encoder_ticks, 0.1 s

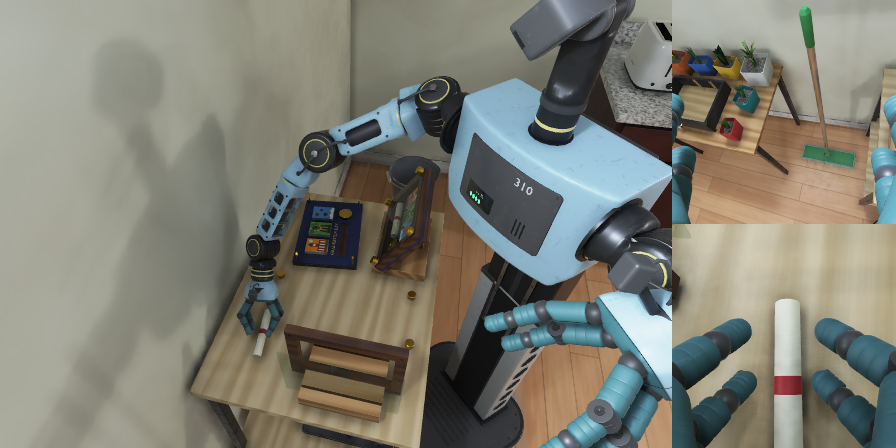R joints 62 36 -132 46 -160 -31 -32, 534 -280 57, 38 52 -77, 81 -59 -1, 36, tips 19 -26 132, 19 26 131, -19 26 131, -19 -26 131. L joints 18 93 36 126 -76 80 -82, 415 289 706, 77 -26 -58, -47 -85 -24, 112, tips 19 66 131, 19 -66 131, -19 -66 131, -19 66 131. Torso joints 889. Base. Camera 635 346 1089, -33 -60 -73, -87 49 -2
2756,2458,550,2573,232,1700,1685,36,19,-26,132,19,26,131,-19,26,131,-19,-26,131,2250,3101,2453,3483,1183,2959,1119,112,19,66,131,19,-66,131,-19,-66,131,-19,66,131,889,0,0,2048

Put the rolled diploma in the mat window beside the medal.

2738,2443,554,2539,236,1686,1685,31,19,-22,131,19,23,130,-19,22,130,-19,-22,130,2250,3101,2453,3483,1183,2958,1119,112,19,66,131,19,-66,131,-19,-66,131,-19,66,131,889,0,0,2048
